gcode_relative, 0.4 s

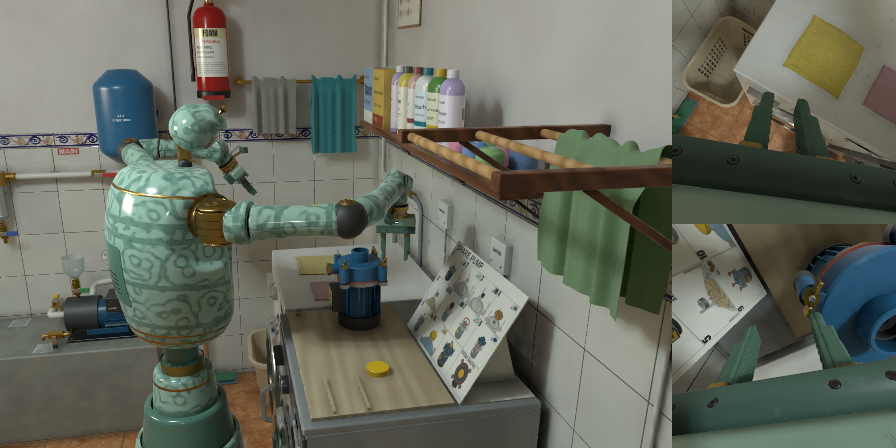R 562 -274 234, -1 0 -100, -81 58 1, 52. L 432 458 296, 61 -4 -79, -6 -100 1, 22. Base. Camera -395 -1540 797, 49 82 -28, 86 -52 0

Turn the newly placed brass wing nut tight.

T1 G91 G1 X-15.6 Y-32.9 Z-0.4 A0.0 B0.0 C0.0 S51.8
M100 (base) -0.1 0.1 0.0
